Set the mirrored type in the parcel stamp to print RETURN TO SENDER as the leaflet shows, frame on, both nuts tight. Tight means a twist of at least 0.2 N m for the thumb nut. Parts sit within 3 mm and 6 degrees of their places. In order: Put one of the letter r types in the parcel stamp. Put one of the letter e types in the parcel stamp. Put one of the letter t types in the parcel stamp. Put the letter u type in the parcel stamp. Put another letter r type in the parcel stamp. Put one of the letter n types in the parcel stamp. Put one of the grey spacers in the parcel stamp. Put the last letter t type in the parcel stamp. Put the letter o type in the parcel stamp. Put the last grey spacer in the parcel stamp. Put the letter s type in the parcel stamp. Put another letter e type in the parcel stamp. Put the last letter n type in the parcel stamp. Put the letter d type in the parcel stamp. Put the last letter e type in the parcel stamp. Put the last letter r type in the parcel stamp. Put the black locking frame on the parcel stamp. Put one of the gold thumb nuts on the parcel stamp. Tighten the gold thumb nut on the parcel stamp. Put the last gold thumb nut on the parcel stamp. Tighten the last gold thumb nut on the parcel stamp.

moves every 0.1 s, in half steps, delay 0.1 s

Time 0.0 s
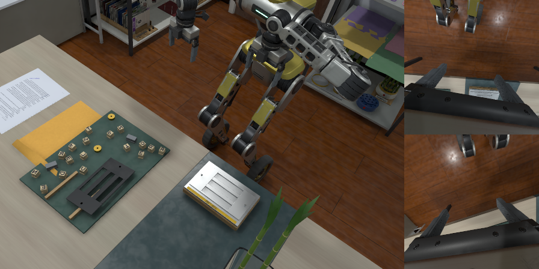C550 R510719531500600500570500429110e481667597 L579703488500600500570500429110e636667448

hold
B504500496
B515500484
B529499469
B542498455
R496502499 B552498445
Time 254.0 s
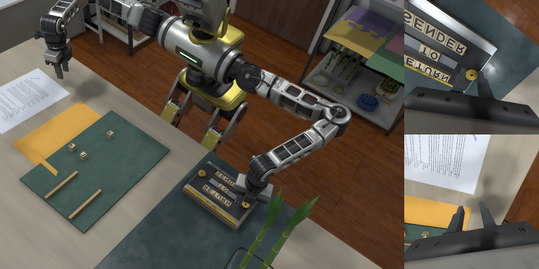C550 R399742509500600500521500598035e415694580 L570758390500600499593500463026e629691432

L500500500500532500500
hold
L500500500500504500500
hold
hold
L500500500500502500514
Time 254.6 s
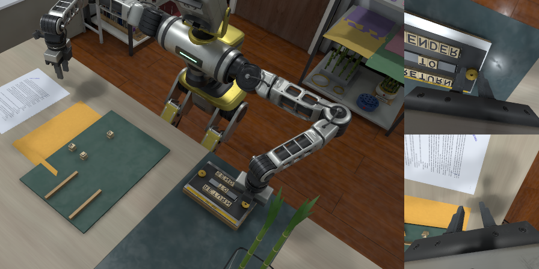C550 R399742509500600500521500598035e415694580 L570758390500600500585500447026e629691432

L500500500500502500509
hold
L500500500500500500500
L500498500
L500490500
L502476500
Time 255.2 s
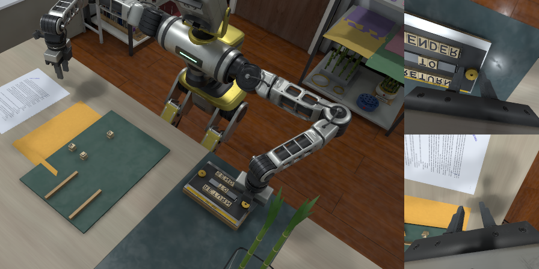C550 R399742509500600500521500598035e415694580 L570758390500600500584500446035e629691432

L508456503
L515442506
L532442515
L549448521
L555456522e526464558
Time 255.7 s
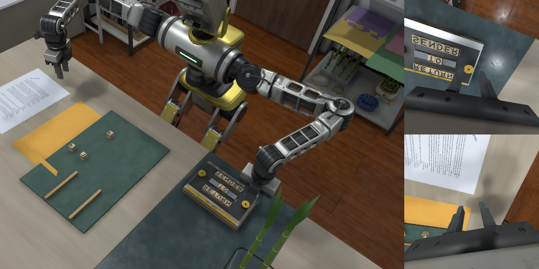C550 R399742509500600500521500598035e415694580 L574746392500600499584500446035e631686437

L553462522e520470556
L540474516
L525484510
L511494506
L504498503
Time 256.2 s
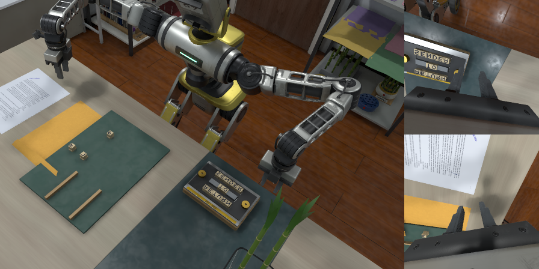C550 R399742509500600500521500598035e415694580 L586737397499600499584500446035e636678450

hold
hold
hold
hold
hold
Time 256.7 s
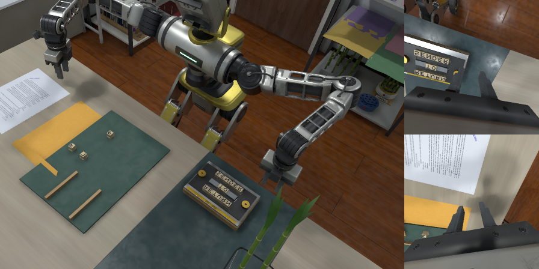C550 R399742509500600500521500598035e415694580 L587737397500600500584500446035e636678450

hold
hold
hold
hold
hold
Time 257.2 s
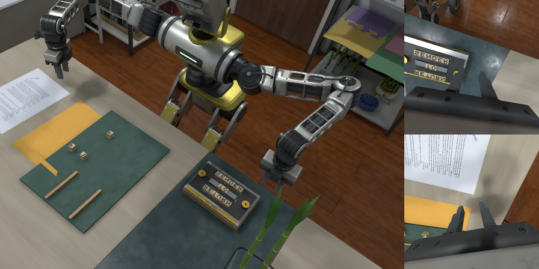C550 R399742509500600500521500598035e415694580 L587737397500600500584500446035e636678450

done
